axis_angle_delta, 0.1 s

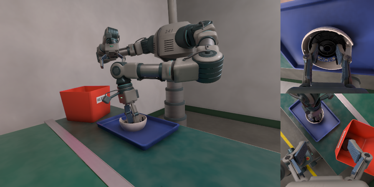R 439 -18 260, 28 49 -83, 87 -50 0, 96. L 462 181 31, -8 17 -98, -4 -99 -17, 44. Camera 768 681 264, -56 -80 -19, -81 58 -6

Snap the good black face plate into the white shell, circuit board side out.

right position: 0.0 0.0 0.0; rotation: -0.97 0.23 -0.03 0.1
left position: 0.0 0.0 -0.3; rotation: -0.91 -0.41 0.00 0.5; gripper: 3.4
